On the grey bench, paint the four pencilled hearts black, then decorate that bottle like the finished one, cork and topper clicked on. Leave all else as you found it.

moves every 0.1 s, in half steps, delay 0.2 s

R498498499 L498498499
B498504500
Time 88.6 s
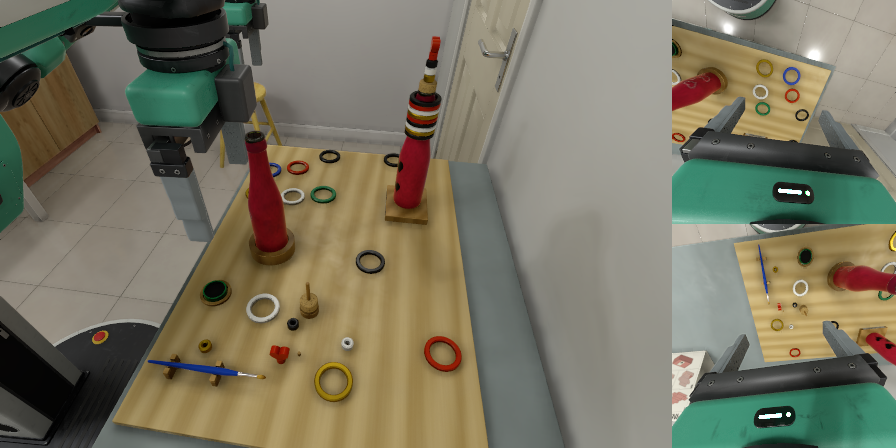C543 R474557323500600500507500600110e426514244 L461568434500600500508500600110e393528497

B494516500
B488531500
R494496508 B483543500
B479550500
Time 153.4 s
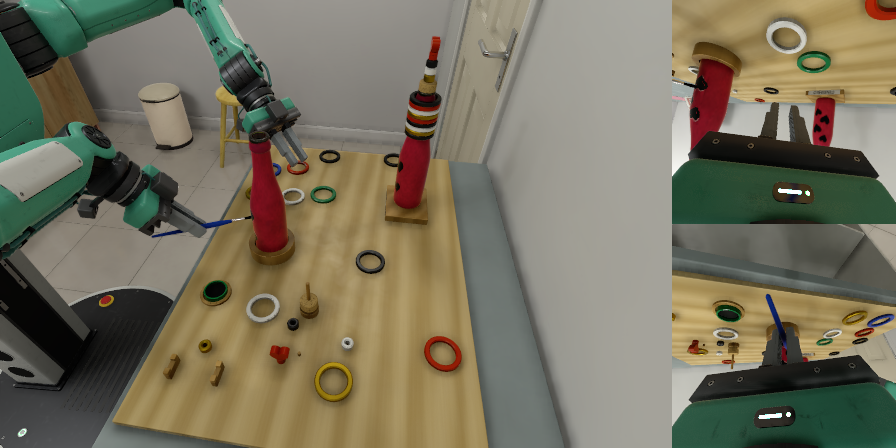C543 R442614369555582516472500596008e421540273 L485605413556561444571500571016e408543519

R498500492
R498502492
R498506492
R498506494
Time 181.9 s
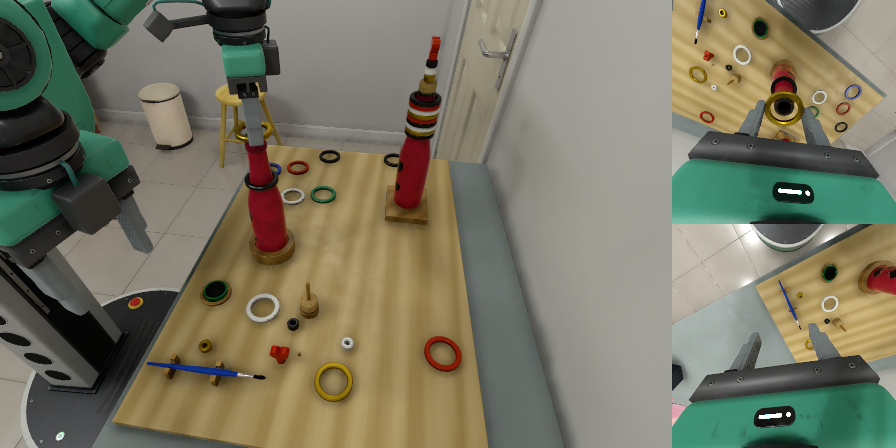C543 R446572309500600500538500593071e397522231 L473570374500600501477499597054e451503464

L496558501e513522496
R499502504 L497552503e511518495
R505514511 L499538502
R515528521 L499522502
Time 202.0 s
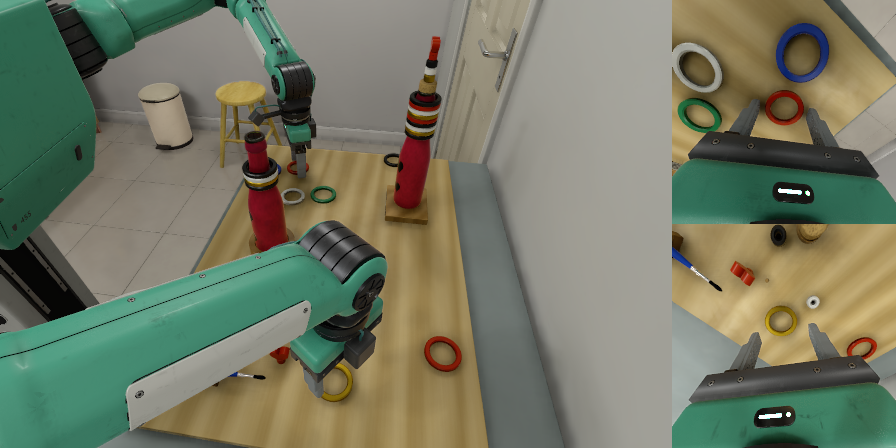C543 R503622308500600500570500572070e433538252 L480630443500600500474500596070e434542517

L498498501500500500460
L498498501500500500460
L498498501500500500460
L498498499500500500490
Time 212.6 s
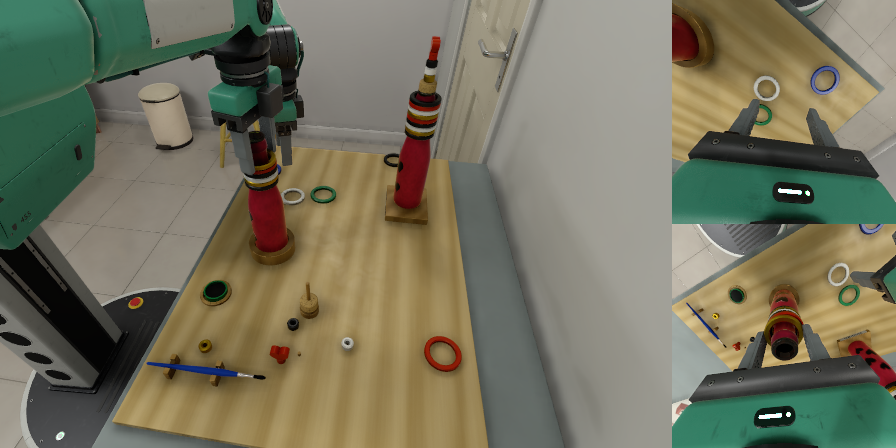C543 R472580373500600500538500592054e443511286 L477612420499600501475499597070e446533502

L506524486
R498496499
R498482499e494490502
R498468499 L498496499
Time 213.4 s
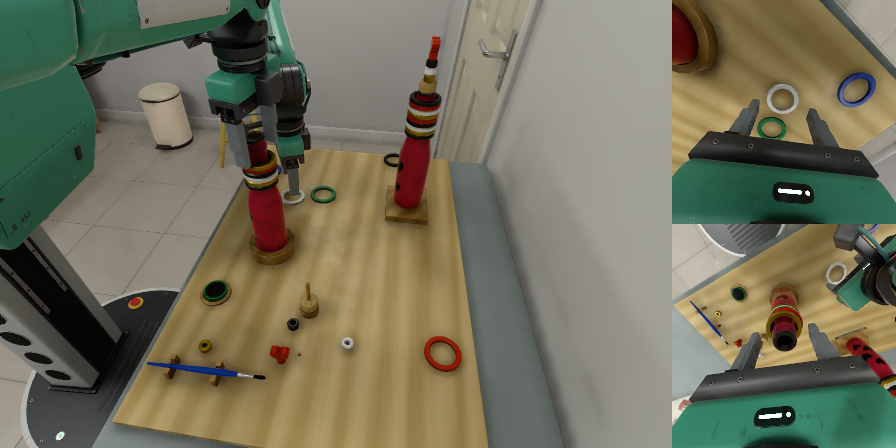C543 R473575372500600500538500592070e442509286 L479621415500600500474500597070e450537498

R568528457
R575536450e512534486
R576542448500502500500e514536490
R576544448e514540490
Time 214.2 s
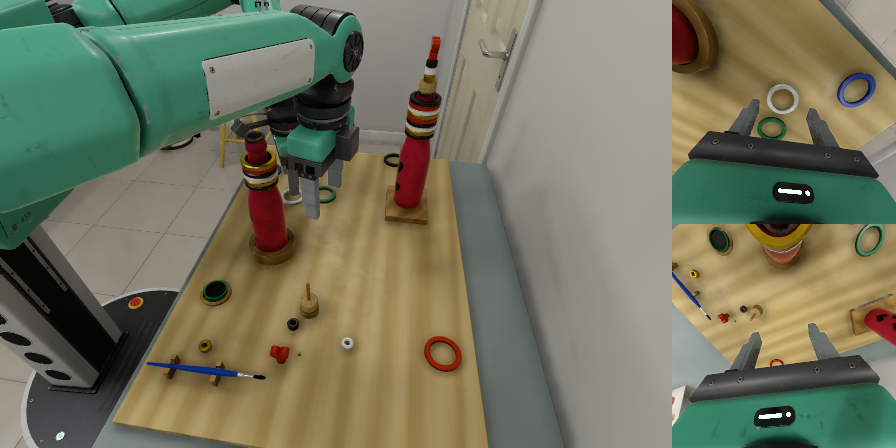C543 R502589354499600500539500592070e447523281 L479621415500600500474500597070e450537498

R569546446
R571548443501500498500
R569550444
R568550442499502498500
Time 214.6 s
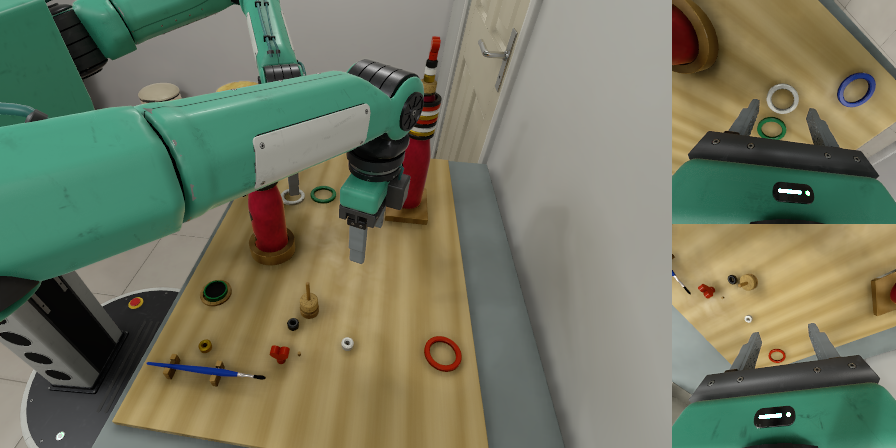C543 R518600342499600500540500592070e450532281 L479621415500600500474500597070e450537498

R566550443
R562550442
R560550442
R557546445
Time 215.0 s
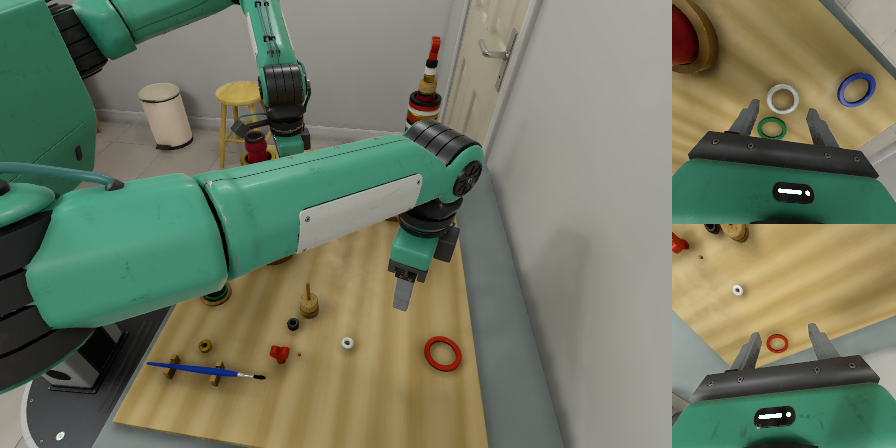C543 R531610331499600500541500591070e452540283 L479621414500600500474500597070e450537498

R545536455
R530524468499502498500
R512510486
hold
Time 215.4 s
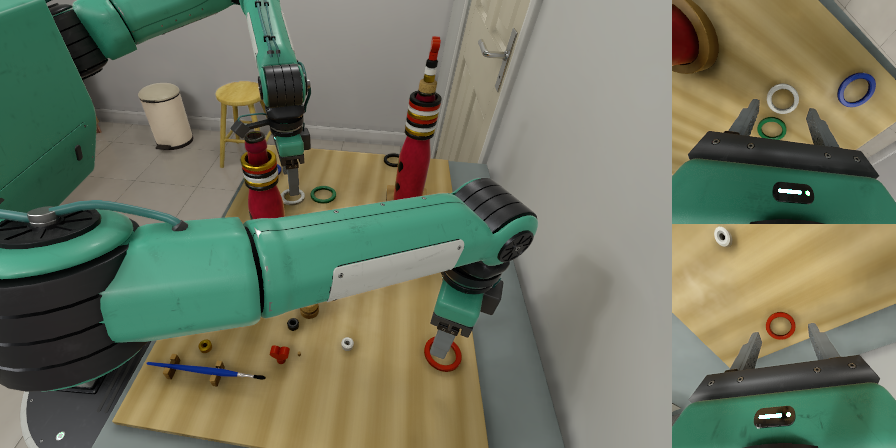C543 R544621319499600500541500591070e456551291 L479621414500600500474500597070e450537498

R498498501
hold
hold
hold
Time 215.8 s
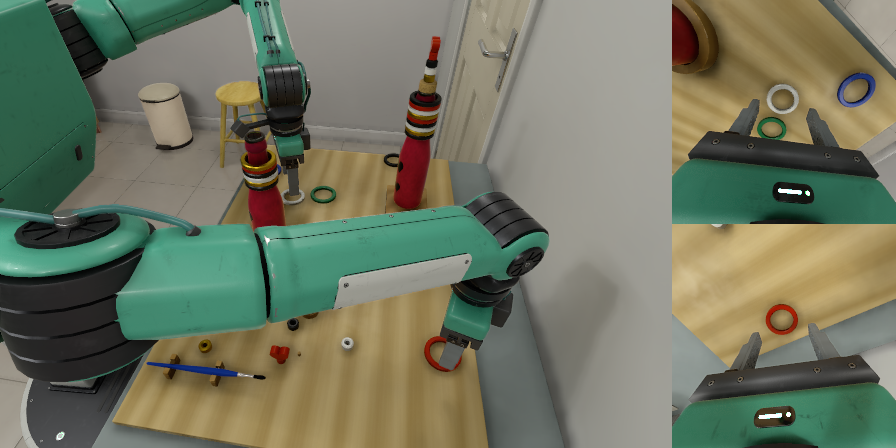C543 R545622318500600500541500591070e456552292 L479621414500600500474500597070e450537498

hold
hold
hold
R496498501
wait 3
L499512498
L501526498
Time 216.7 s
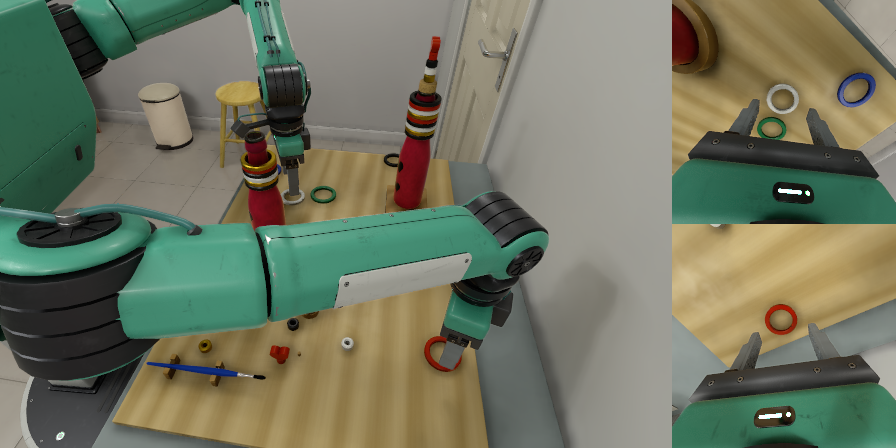C543 R545622318500600500541500591070e456552292 L479621415500600500474500597070e450537498

L501536498
L502536499
L500528500
R496496499 L498518501
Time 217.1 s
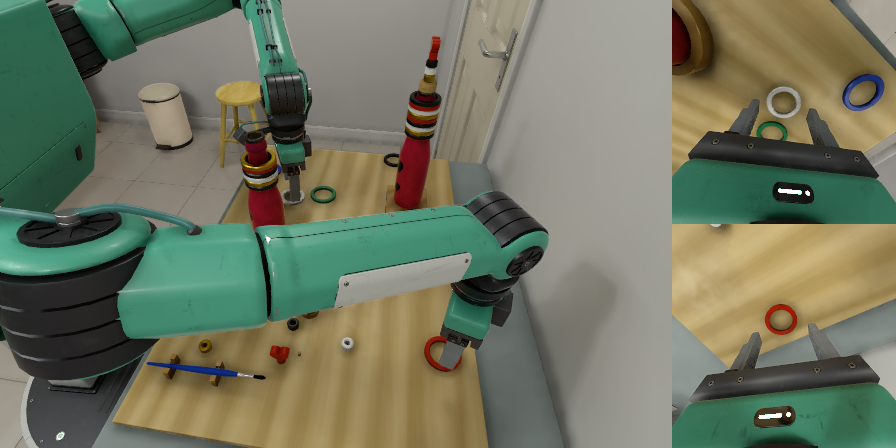C543 R545622318500600500541500591070e456552292 L479627414500600500474500597070e451540497

L498508499e505500494
hold
hold
hold
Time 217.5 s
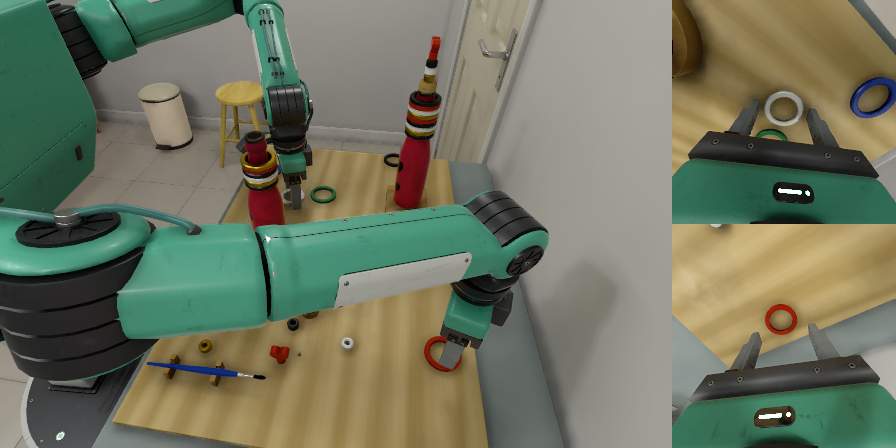C543 R545621318500600500541500591070e456551292 L480630414500600500474500597070e452541496

L498498499500500500460
L498498499500500500460
L498498499500500500460
L498498501500500500490
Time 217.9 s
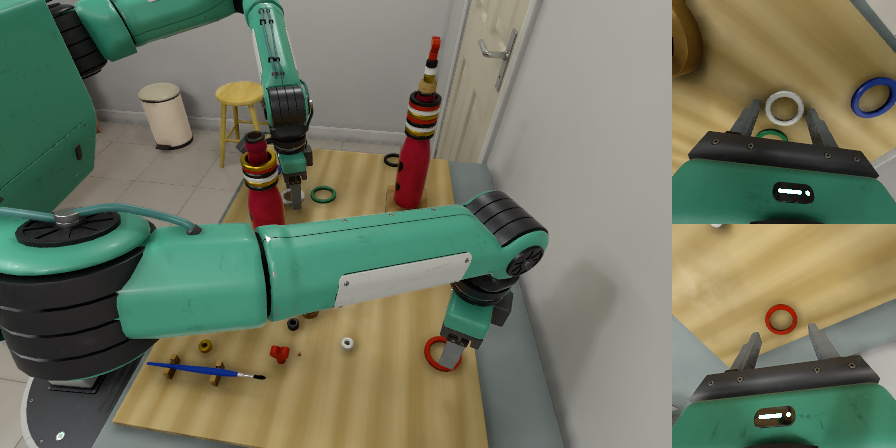C543 R545622318500600500541500591070e456552292 L480630414500600500474500597057e452541496

L498498501500500500490
L498498501500500500490
L498488499
L498468499
L499442498
L499418498
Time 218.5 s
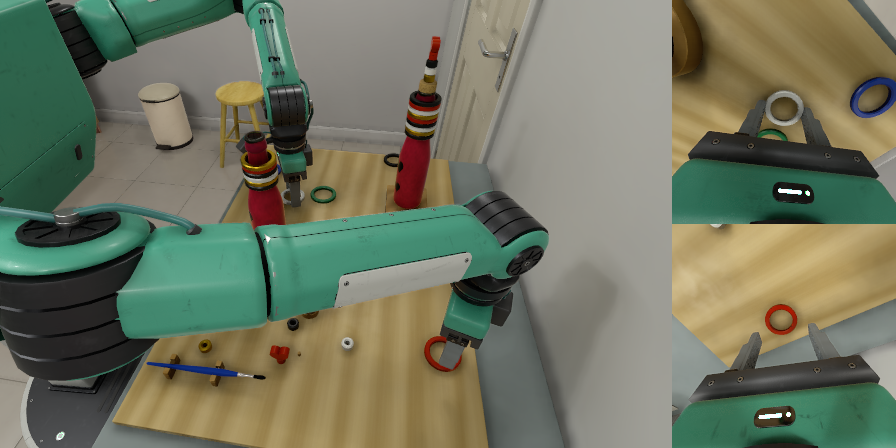C543 R545622318500600500541500591070e456552292 L479629414500600500474500597054e451540497

L502400491e488454502
L502394487e491448490
L504394478500502500500e495454485
L507396473e499456477
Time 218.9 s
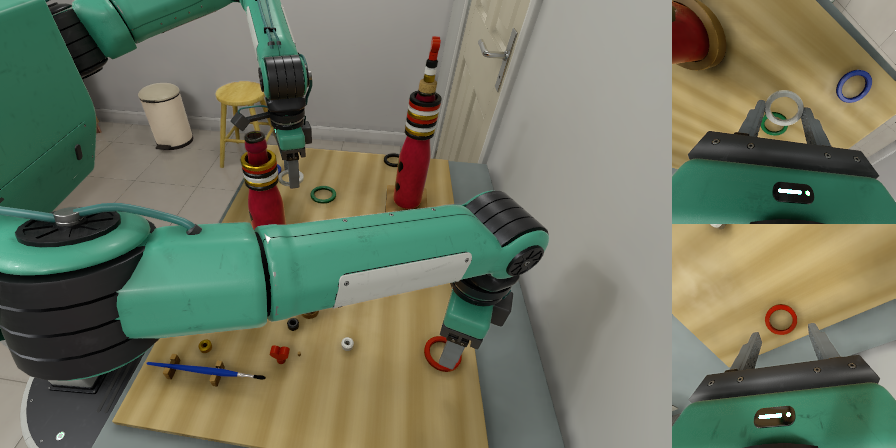C543 R545622318500600500541500591070e456552292 L480611413500600500474500597054e448530497

L507396467500502500500
L504400459
L503402449
L501406441500502500500e511454445
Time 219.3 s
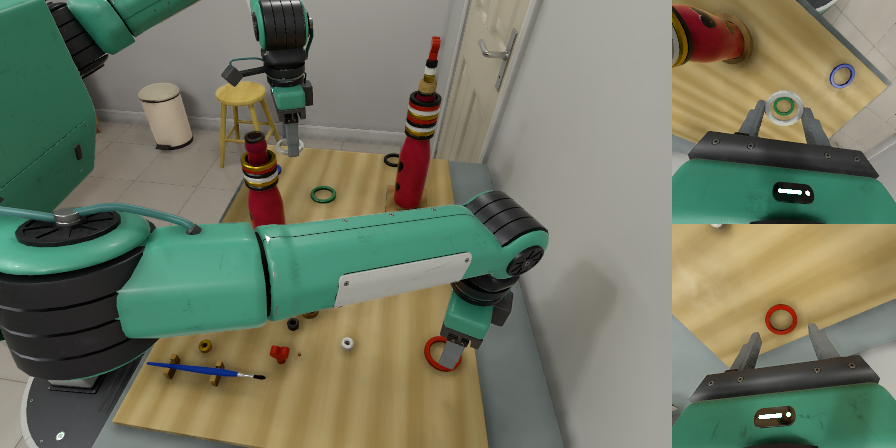C543 R545622318500600500541500591070e456552292 L481589407500600500475500597054e448521492

L495414435
L486424427
L475442418500502500500
L465462412e514470423
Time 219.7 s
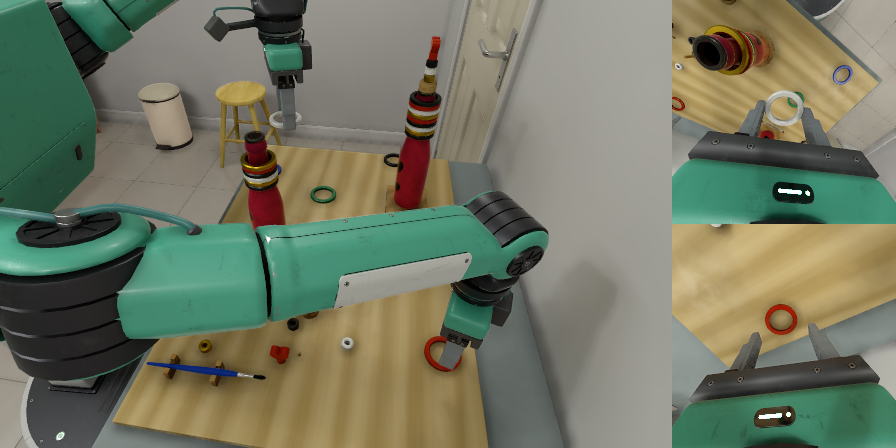C543 R545622318500600500541500591070e456552292 L482572396500600500476500597054e450513484

L462482422
L464496444
L476504468
L488502487
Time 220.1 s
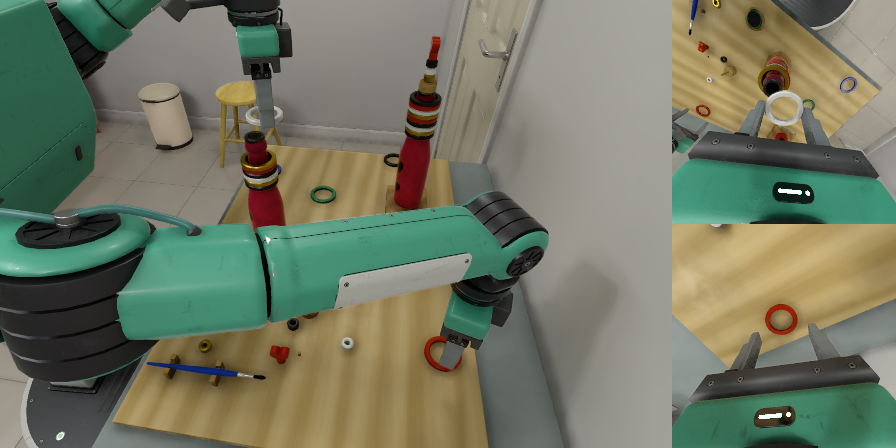C543 R545622318500600500541500591070e456552292 L475563379500600500477500597054e452507469

hold
hold
hold
hold
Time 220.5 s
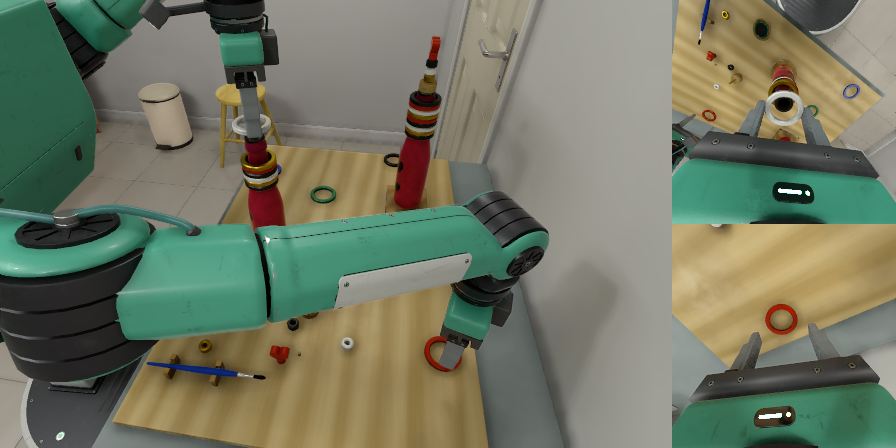C543 R545622318500600500541500591070e456552292 L473564374500600500477500597054e453506465

hold
hold
L499500502
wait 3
R494512500 L499514502
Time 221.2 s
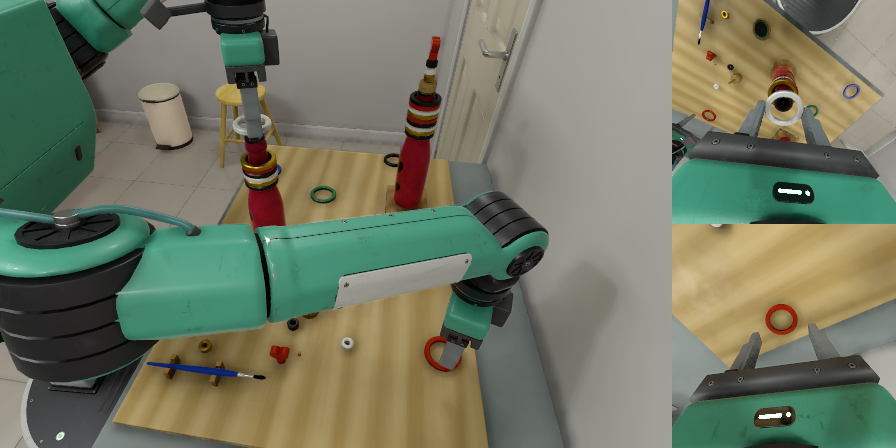C543 R545622318500600500541500591070e456552292 L473564374500600500477500597054e453506466

R491526498 L499532502
R491540498 L500548500
R493542498 L498552501e513520496
R493532498 L498542501
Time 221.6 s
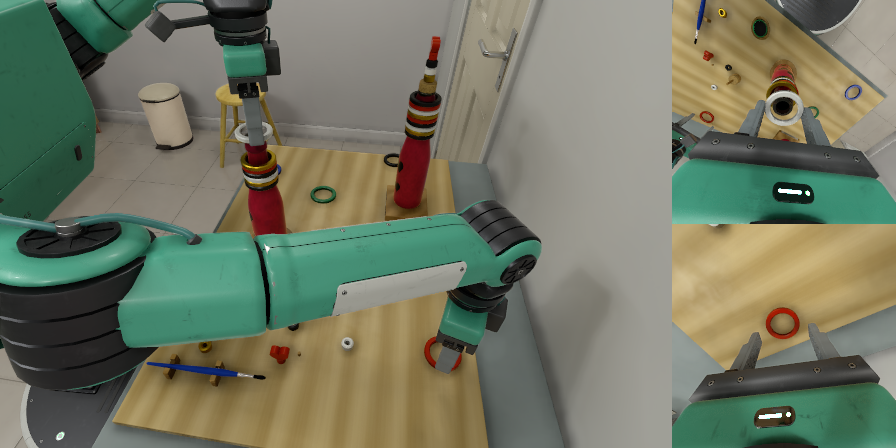C543 R544627318500600500541500591070e456554291 L473570375500600500477500597054e454509466

R496518499 L496524501
L496510501
R498500501 L498502501
hold
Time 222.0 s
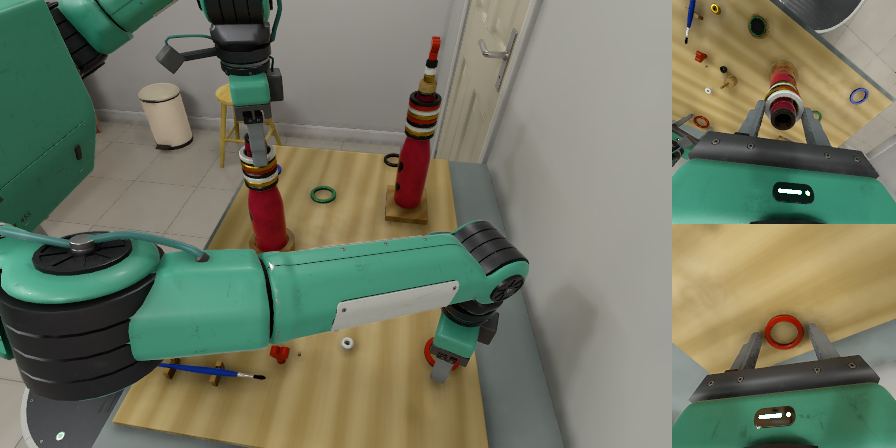C543 R544632318500600500541500591070e456556291 L473576375500600500477500597054e455511466

R496498501500500500460 L498498501500500500516
R496498501500500500460
R496498501500500500460
R496498501500500500490
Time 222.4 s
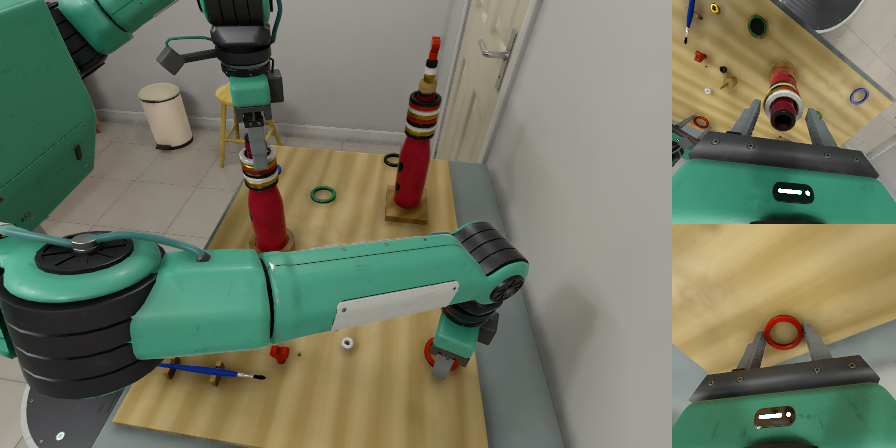C543 R544632318500600500541500591054e456557291 L473577375500600500477500597070e456511466

R498498501500500500490
R498498499500500500490
L498488501
L498470501
R495488504 L502460506
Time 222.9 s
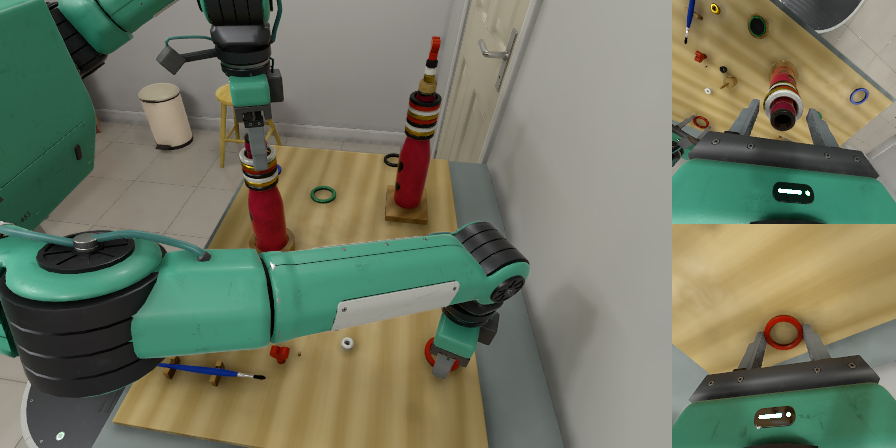C543 R544632318500600500541500591054e456557291 L473576375499600500477500597070e455511466

R492472507 L508462512
R482450518 L521474527
R471430529e494452485 L535494542
R462420541500498500500e491442484 L546516557e498520536
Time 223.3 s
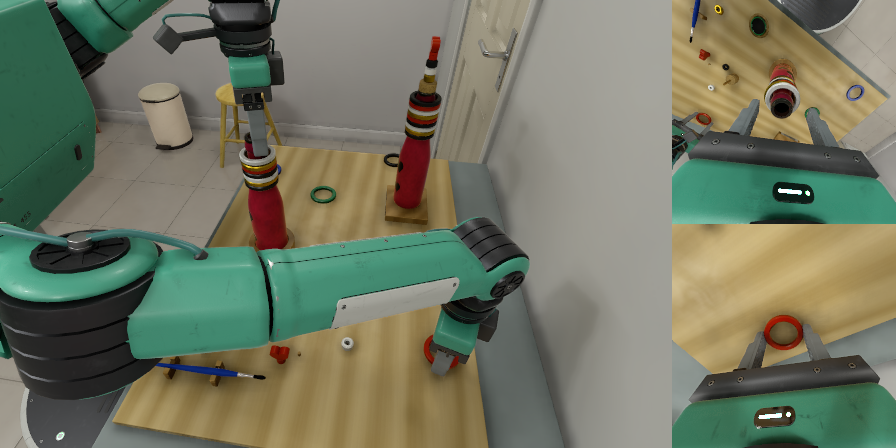C543 R543629319500600500541500591054e456553289 L475569376500600500477500597070e454509468

R456418549 L555532567e498528542
R451420552 L561542572e501536544
R449424553 L560548570
R447424553 L559550570502498499500
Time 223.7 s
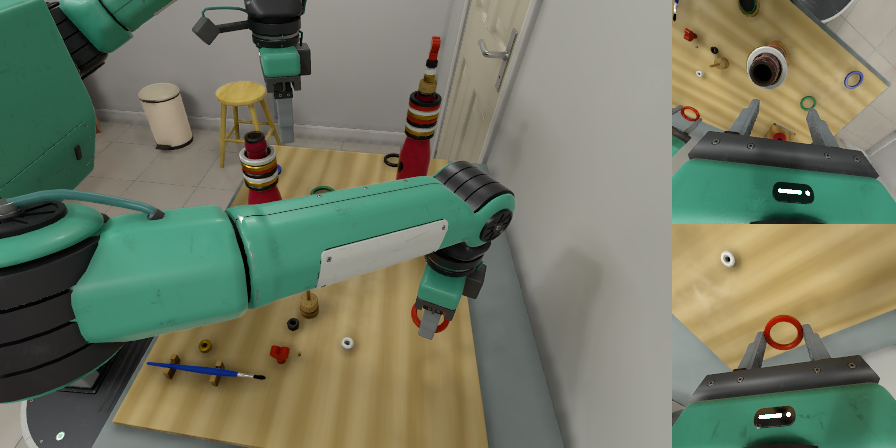C543 R535612328500600500541500591054e453540285 L486573389499600500477500597070e453515478

R443426555501498502500 L559552570
R443428555 L558552568
R441430553 L558552568499498498500e500536527
R439434554 L557552566e500532521
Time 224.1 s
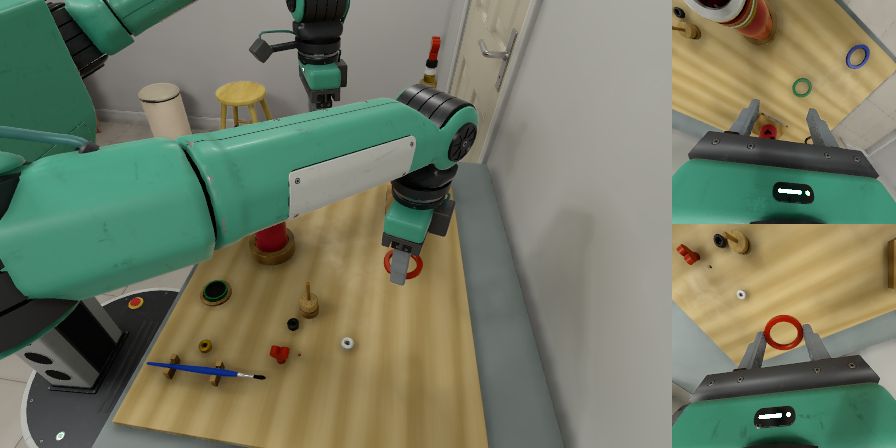C543 R524597339500600500540500592054e450530283 L499585404499600500476499597070e453523486

R437434554e488456510 L558552568e501536518
R435434555500498500500e487456512 L557552566e504538513
R433438554e487458512 L560552568e505538509
R428442553 L560550568e506538507
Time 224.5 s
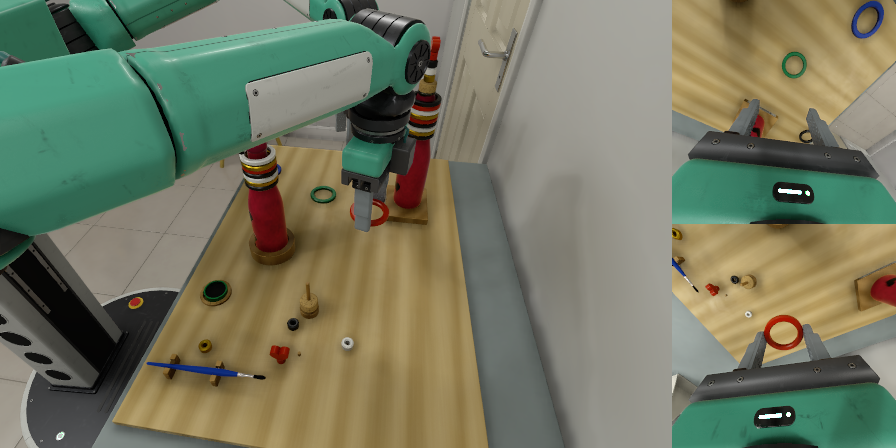C543 R512582351500600500540500592054e447520284 L512596419499600500475500597070e453530491

R426446551 L560550568499498498500e511538501
R421452549 L560548568e511536497
R416458546501498502500 L560548570
R412466541 L560546568
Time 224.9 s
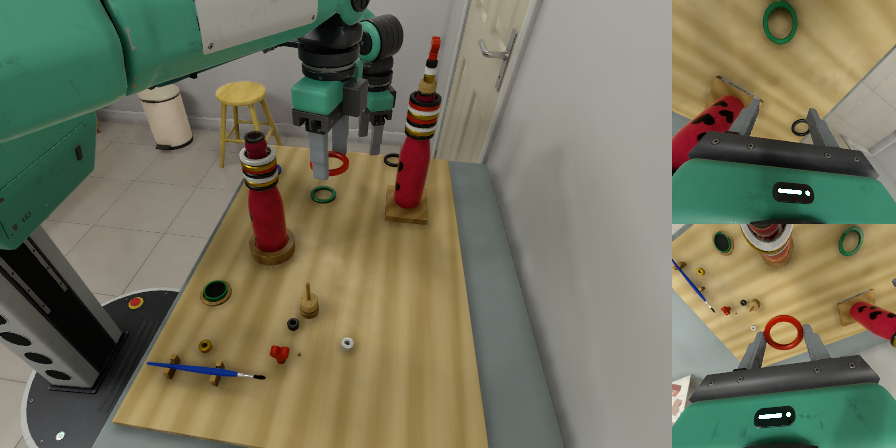C543 R499572361501600500539500592054e444513286 L523606431499600500475500597070e454536492

R410480535 L559542566502498499500
R420492526 L550534556
R436500515e491486498 L538526543
R460502506 L522514525
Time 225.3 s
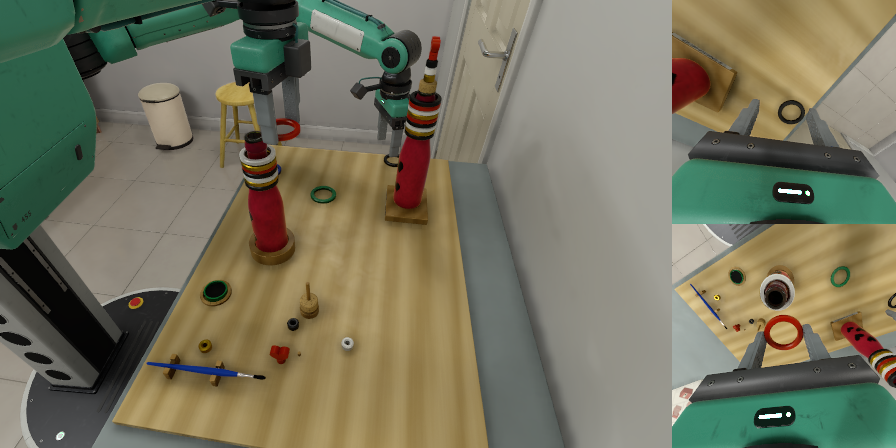C543 R481565370500600499538500592054e441507287 L537616447499600500474500597070e456544491

R481500499 L509504508
hold
hold
R498500499 L498496499
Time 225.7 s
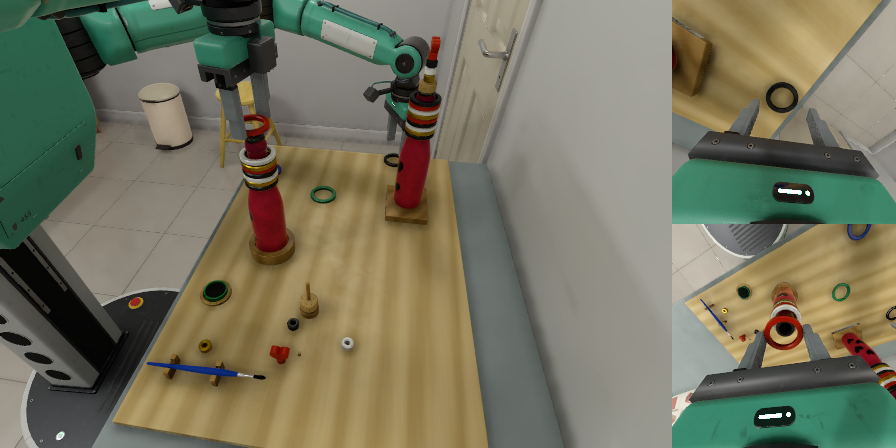C543 R472565373500600500538500592054e439504286 L543621453499600500474500597070e458548488

hold
R498498499
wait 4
L497496497
hold
hold
hold
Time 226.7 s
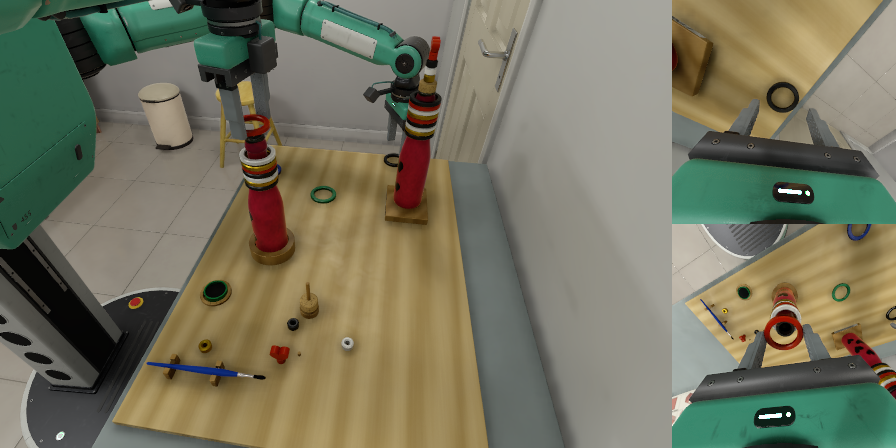C543 R472565373500600500538500592054e439504286 L543621453500600500474500596070e458548488

R499512498 L497510497
R502526499 L497524497
R502540499 L497536497e507514488
R499546498 L499538496
R498536499 L496530495
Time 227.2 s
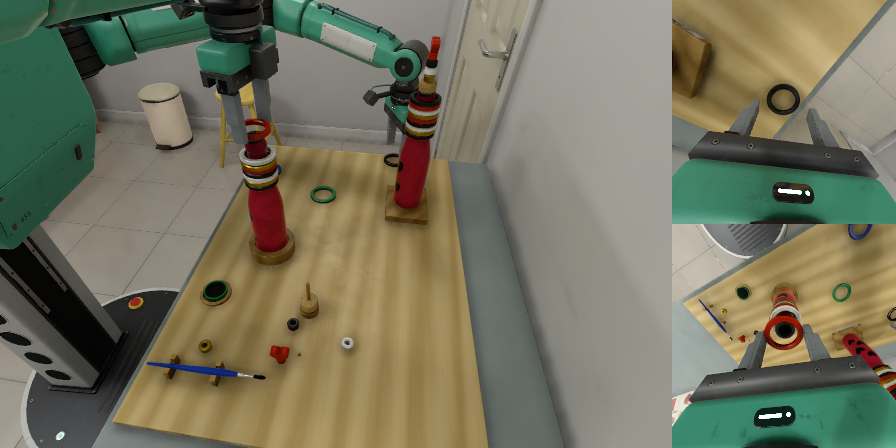C543 R472569373500600500538500592054e441507286 L542624453500600500474500596070e458550488

R498520499 L497518497
R498508499
hold
hold
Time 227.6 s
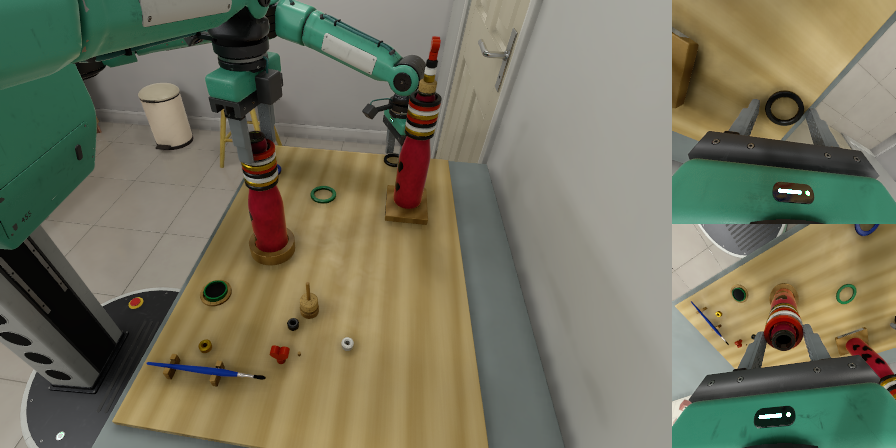C543 R472576373500600500538500592054e442509286 L543630452500600500474499596070e459552487

R497498497500500500516 L497498497500500500460
L497498497500500500460
L498498499500500500460
L498498499500500500490
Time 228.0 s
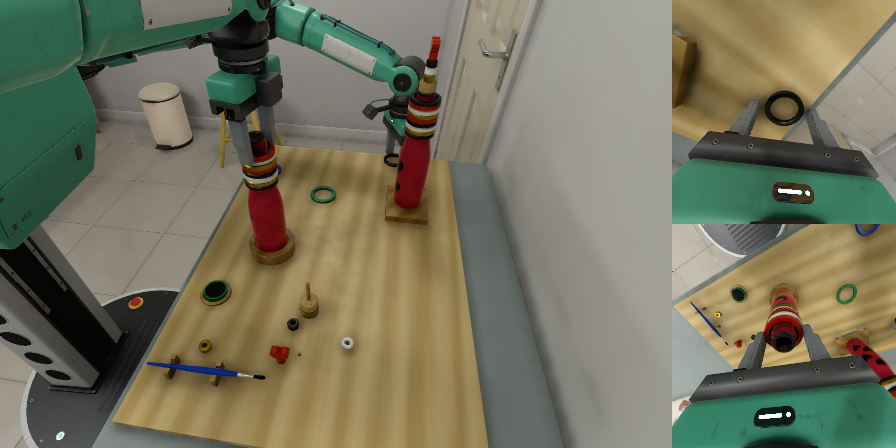C543 R472576373500600500538500592067e442509286 L543630452500600500474500596055e459552487

L498498499500500500490
L498498499500500500490
R498496499
R498480499
R497462497 L497494497
R494448487e485480492 L492478494
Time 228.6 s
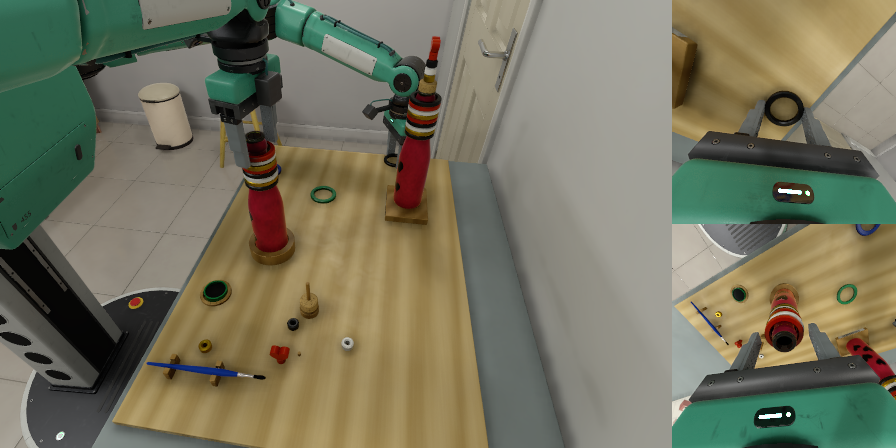C543 R472575373500600500538500592070e442509286 L543630452499600500474500596054e459552487

R490444474e477478480 L485456486
R479452452e470484457 L474434470
R471466429e467494437 L462422455
R467484412e461504420 L452416445
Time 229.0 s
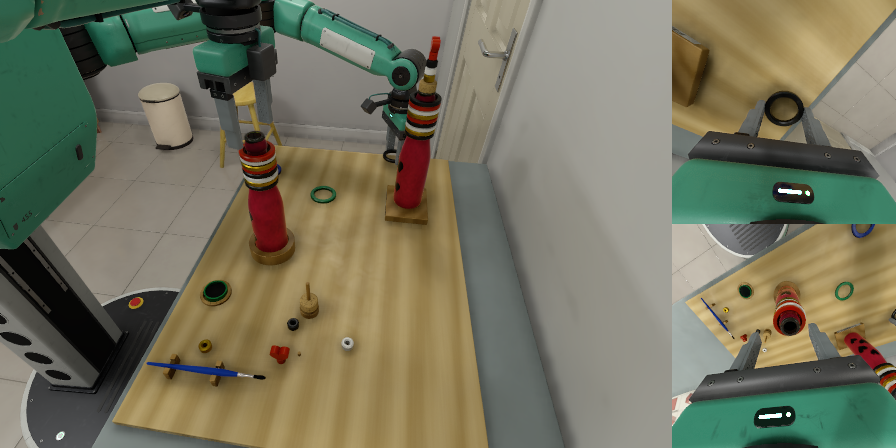C543 R470564368500600500538500592070e437504281 L540623449500600500474500596054e457547489

R463498405e458514415 L446418439500502500500
R463508403500500500500e453522412 L443420436
R463512405e450526415 L441424436
R461518403e446530416 L441426436
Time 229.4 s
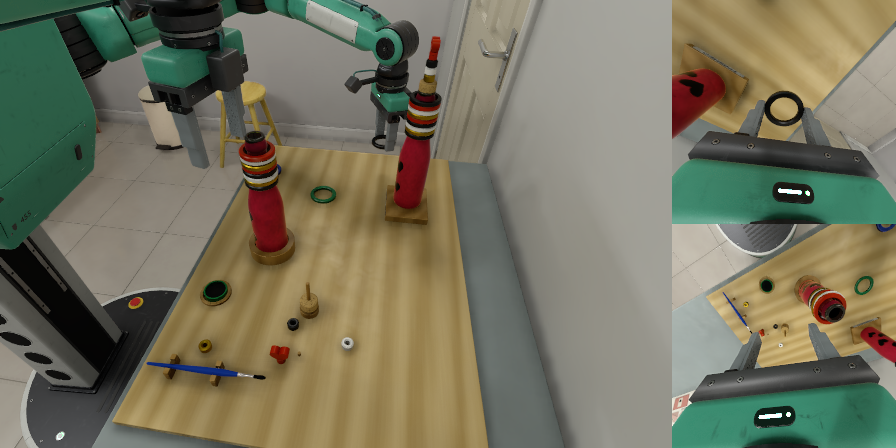C543 R463563349500600500538500592070e427506263 L529606437500600500475500597054e454537491

R459520406e442534419 L441430434
R459520406e439538422 L440432432500502500500
R460518408e436542427 L438434433
R460518410e432542433 L438434431
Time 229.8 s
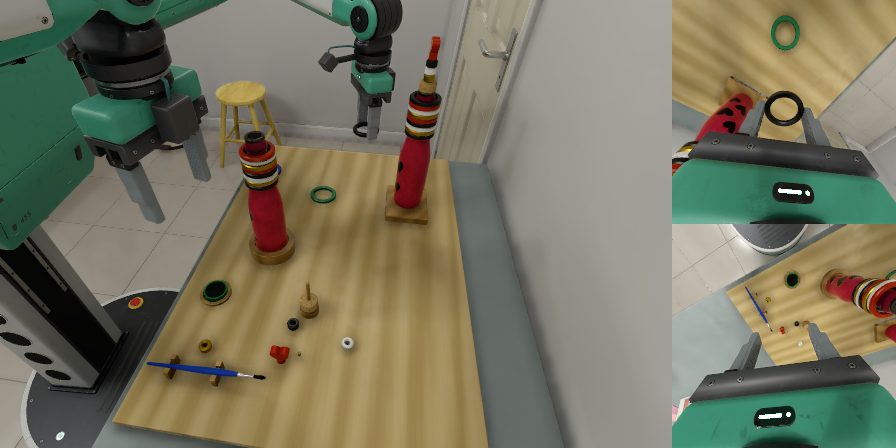C543 R455568328500600500538500592070e414513245 L517591423500600500475500597054e452528490

R462516415 L437436429
R468512436 L436440432
R477508457 L435444430499502502500
R489504478 L433446430e501462462
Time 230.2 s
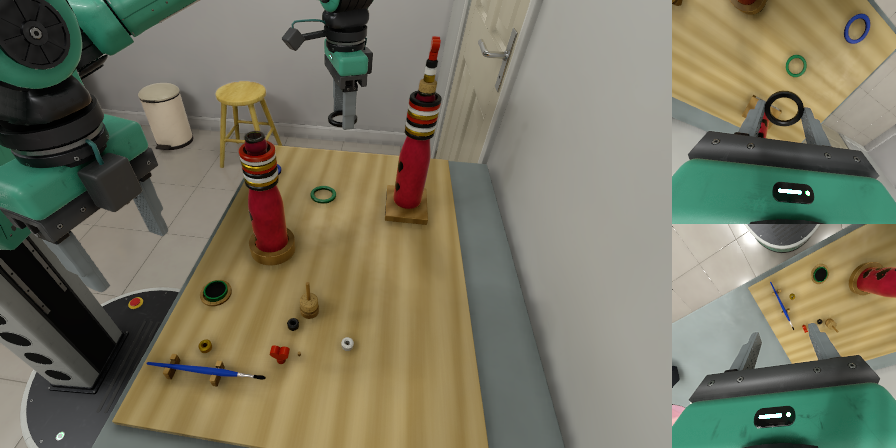C543 R448571312500600501538499592070e402520234 L505579410501600501475500597054e452522487

R496500493 L433450428e499456456
L430454425500502500500e503462453
L427460424e504470451
L428472426e505474448
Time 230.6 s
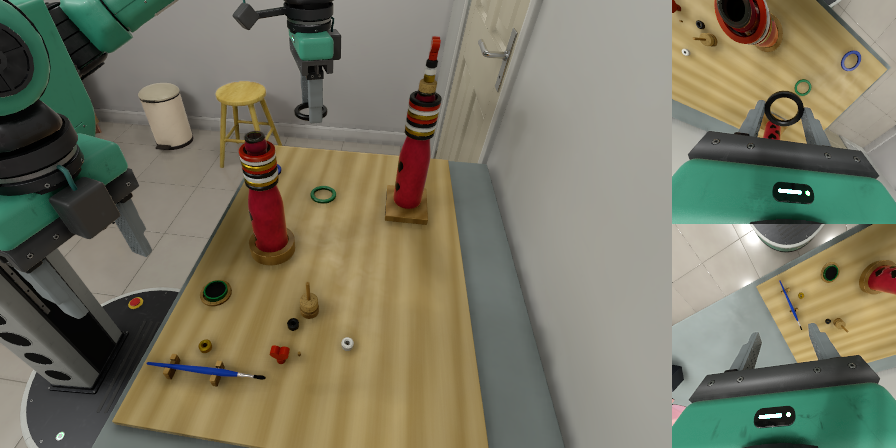C543 R446572308500600500538500592070e397524230 L489567392500600500476500597054e452511477

L429482429e505476448
L441492442e506484457
L457498461e505492467
L478502482e503498482
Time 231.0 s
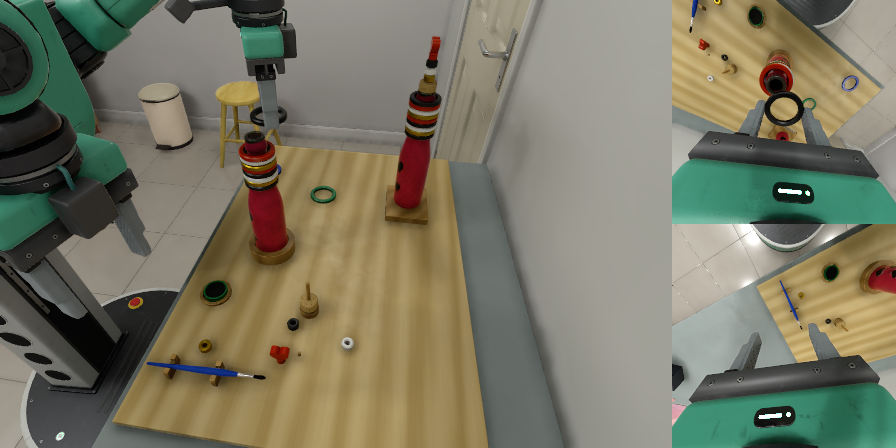C543 R446572308500600500538500592070e397524230 L475563377500600501477499597054e452506467

L493500496
hold
hold
hold
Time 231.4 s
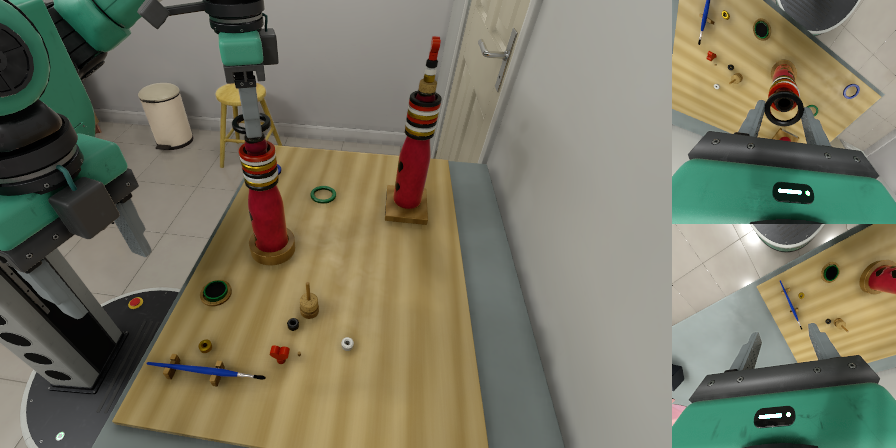C543 R446572308500600500538500592070e397524230 L473563374500600500477500597054e452505465

hold
hold
R499498504 L499500504
R498498507 L498500507
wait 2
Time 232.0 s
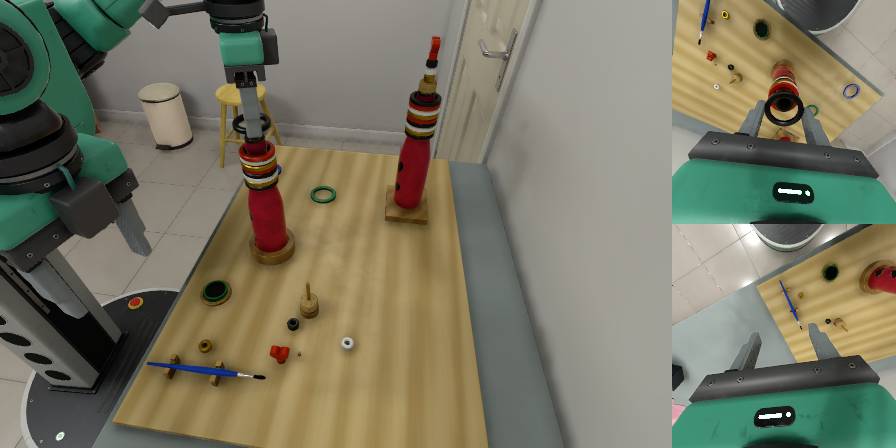C543 R446572308500600500538500592070e397524230 L473564374500600500477500597054e452505465

hold
L501510502
R501500504500500500497 L501524502
R514510511 L501534502
R529522521500500500493 L499536502
